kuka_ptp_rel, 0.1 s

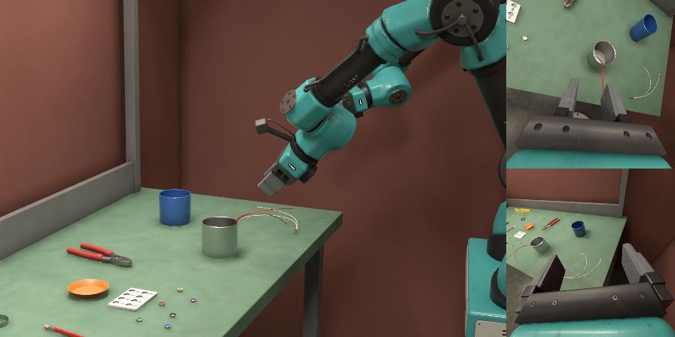R joints 21 6 122 108 34 32, 539 -323 274, 90 34 -28, 36 -93 2, 94. L joints -4 18 117 114 -8 62, 569 173 196, 66 -18 -73, -3 -98 21, 40. Camera 204 1836 650, 23 -94 -24, -97 -24 2

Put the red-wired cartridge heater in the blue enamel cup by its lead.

L: PTP_REL {A1 -1.97, A2 1.84, A3 -0.91, A4 1.19, A5 -2.93, A6 2.66}
